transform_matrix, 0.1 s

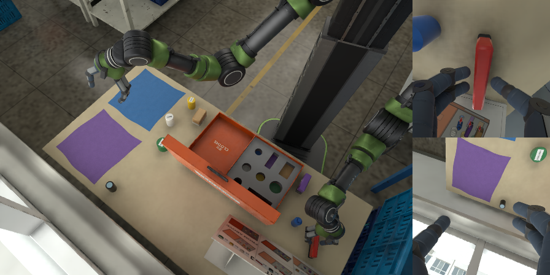R 504 -751 1209, 20 -28 -94, -4 95 -29, 85, tips 0 -52 145, 12 51 146, -12 51 146. L 638 87 851, 20 1 -98, -5 100 0, 27, tips 0 22 144, 12 -23 146, -12 -23 146. Base. Camera 921 -260 1964, -43 -15 -89, -35 94 1
right matrix: -0.979 -0.039 0.199 0.504 -0.095 0.955 -0.281 -0.751 -0.179 -0.294 -0.939 1.209; gripper: 0.085; thumb: 0.000 -0.052 0.145; index: 0.012 0.051 0.146; middle: -0.012 0.051 0.146
left matrix: -0.978 -0.052 0.204 0.638 -0.051 0.999 0.009 0.087 -0.204 -0.002 -0.979 0.851; gripper: 0.027; thumb: 0.000 0.022 0.144; index: 0.012 -0.023 0.146; middle: -0.012 -0.023 0.146
base: 0.000 0.000 0.000

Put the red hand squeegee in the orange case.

right matrix: -0.979 -0.040 0.198 0.504 -0.095 0.955 -0.281 -0.751 -0.178 -0.294 -0.939 1.209; index: 0.012 0.050 0.146; middle: -0.012 0.050 0.146
left matrix: -0.977 -0.052 0.205 0.639 -0.051 0.999 0.008 0.087 -0.205 -0.003 -0.979 0.850; thumb: 0.000 0.025 0.146; index: 0.012 -0.024 0.147; middle: -0.012 -0.024 0.147
